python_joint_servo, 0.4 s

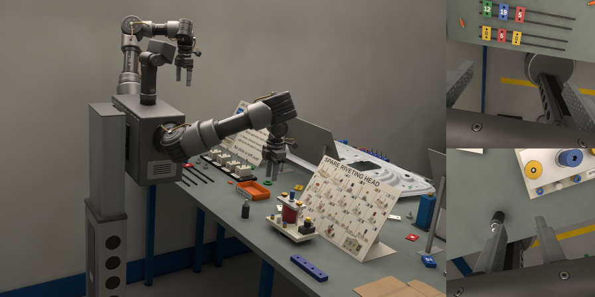R joints 124 35 -119 114 -71 22 -12, 486 -260 212, 0 0 -100, -4 -100 0, 36. L joints -7 147 25 102 -84 57 123, 389 419 462, 0 0 -100, 0 -100 0, 110. Torso joints 748. Base. Camera -649 -1840 961, 47 82 -32, 88 -47 7
right.servo_j([2.156, 0.605, -2.075, 1.986, -1.240, 0.376, -0.211])
right.gripper.move(0.036)
left.servo_j([-0.125, 2.561, 0.433, 1.780, -1.458, 0.989, 2.141])
left.gripper.move(0.110)
torso.move(0.748)
base.move(0.000, 0.000, 0.000)

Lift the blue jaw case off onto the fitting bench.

right.servo_j([2.159, 0.655, -2.198, 1.738, -1.253, 0.407, -0.216])
left.servo_j([-0.125, 2.564, 0.430, 1.775, -1.460, 0.992, 2.135])
torso.move(0.747)
